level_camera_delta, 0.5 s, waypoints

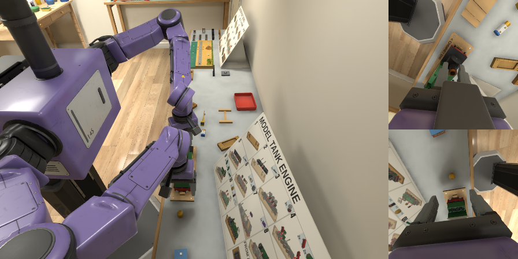R -65 597 359, 0 100 0, -100 0 4, 76. L -55 600 563, 0 100 0, 93 0 36, 26. Base. Camera 701, -2 69 73, 100 3 0

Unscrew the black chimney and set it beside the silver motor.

R500500500 L500500500500500500500 B500500500
